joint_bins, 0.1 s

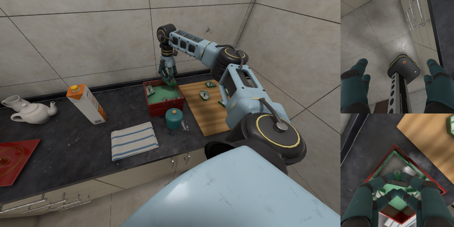R joints 90 52 -84 61 -92 96 -7, 565 -412 904, -1 1 -100, -96 -28 1, 8, tips 19 -12 130, 19 12 130, -19 6 128, -19 -6 128. L joints 115 109 -97 133 -84 108 -23, 289 406 940, 0 0 -100, 67 -74 0, 112, tips 19 66 131, 19 -66 131, -19 -66 131, -19 66 131. Torso joints 606. Base. Head -40 52. Camera 111 -48 1299, 47 -40 -78, -64 -77 0

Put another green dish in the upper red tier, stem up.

124 129 127 129 128 123 128 0 128 128 128 128 128 128 128 128 128 128 128 128 128 128 128 128 128 128 128 255 128 128 128 128 128 128 128 128 128 128 128 128 128 128 128 128 128 128
